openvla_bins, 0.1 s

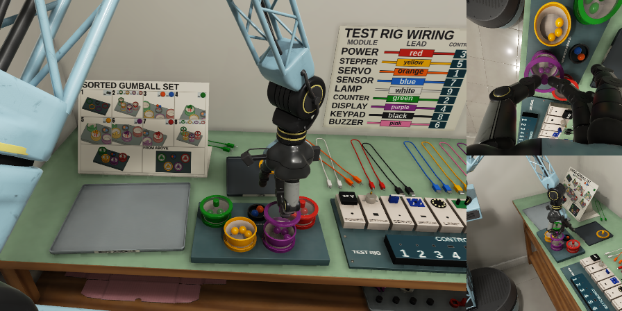R 117 113 814, -1 84 54, -12 -54 83, 10, tips 0 -17 175, 30 96 176, 0 16 178, -30 102 174. Camera 679, 1 -84 -54

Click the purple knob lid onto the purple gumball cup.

128 136 133 128 128 128 0 128 128 128 128 128 128 128 128 128 128 128 128
